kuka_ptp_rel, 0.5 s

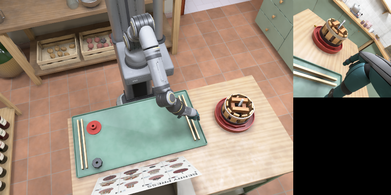R joints -8 29 -3 98 52 48 -95, 509 151 138, -2 4 -100, 40 92 3, 55, tips 12 -7 104, 12 86 105, 5 36 62. Torso joints 586. Base. Camera 940 -107 1128, -51 8 -85, 24 97 -5

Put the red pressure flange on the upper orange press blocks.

PTP_REL {A1 11.27, A2 -0.53, A3 -5.16, A4 4.15, A5 0.72, A6 7.25, A7 -14.17}
GRIP(55.6)
